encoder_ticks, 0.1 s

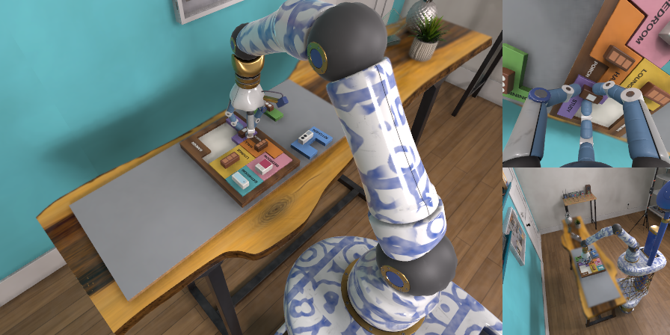R joints 2 33 -13 90 10 58 -106, 561 -87 54, 2 2 -100, 2 100 2, 22, tips 0 -18 144, 17 10 145, -17 10 145. Torso joints 590. Base. Camera 65 325 658, 49 -41 -77, -66 -75 -2
2066,2419,1904,3070,2161,2703,840,22,0,-18,144,17,10,145,-17,10,145,590,0,0,2048

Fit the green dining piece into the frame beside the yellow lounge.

2061,2406,1894,3054,2161,2733,842,23,0,-18,144,17,11,145,-18,11,145,589,0,0,2048
